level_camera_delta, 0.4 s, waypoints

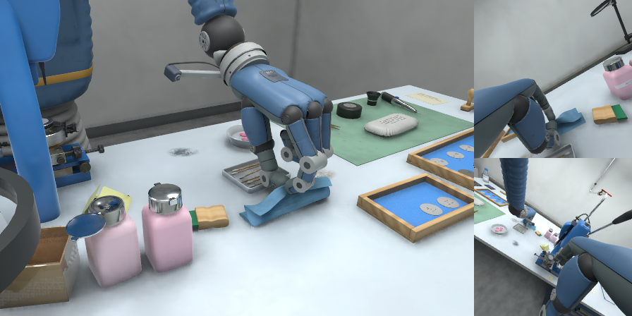R -443 92 782, 0 100 0, 55 0 -84, 154, tips 26 -17 196, 37 167 199, 7 168 200, -22 168 194. L 100 318 526, 22 92 -32, -58 39 72, 0, tips 30 -60 175, 34 -84 177, 11 -72 102, -19 -69 90. Camera 346, 1 44 90, 100 -3 0

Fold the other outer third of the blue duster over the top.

R500500500500500500500 L498507502506501505500t501491496i502510495m500500500r500501500
